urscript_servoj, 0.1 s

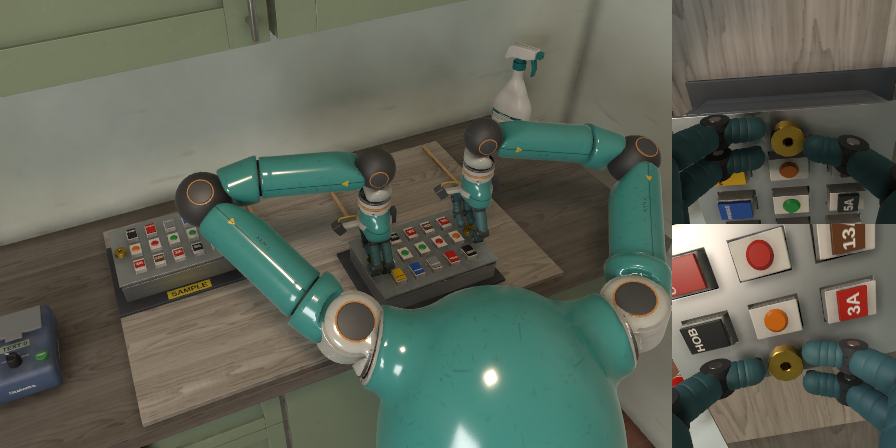R joints 127 51 -64 112 -69 100 -97, 398 -36 993, 0 0 -100, 98 18 0, 24, tips 0 -21 130, 12 20 131, -12 20 131. L joints 145 84 -82 138 -56 88 98, 320 172 994, 1 1 -100, 97 23 2, 24, tips 0 21 129, 12 -19 130, -12 -20 131. Torso joints 367. Base. Camera -562 257 1880, 75 -1 -66, -4 -100 -3
servoj([2.2246, 0.8843, -1.1169, 1.9551, -1.2092, 1.7462, -1.6928]) # right
rq_move(207) # right
set_thumb([0.000, -0.021, 0.130]) # right
set_index([0.012, 0.020, 0.131]) # right
set_middle([-0.012, 0.020, 0.131]) # right
servoj([2.5293, 1.4603, -1.4315, 2.4047, -0.9799, 1.5420, 1.7057]) # left
rq_move(207) # left
set_thumb([0.000, 0.021, 0.129]) # left
set_index([0.012, -0.019, 0.130]) # left
set_middle([-0.012, -0.020, 0.131]) # left
set_torso([0.367])
set_base([0.000, 0.000, 0.0000])

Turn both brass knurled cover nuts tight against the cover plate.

servoj([2.1853, 0.8686, -1.0649, 1.9553, -1.2289, 1.7838, -2.1939]) # right
servoj([2.5680, 1.4646, -1.4815, 2.4000, -0.9730, 1.5273, 2.2022]) # left
set_base([0.000, 0.000, -0.0002])
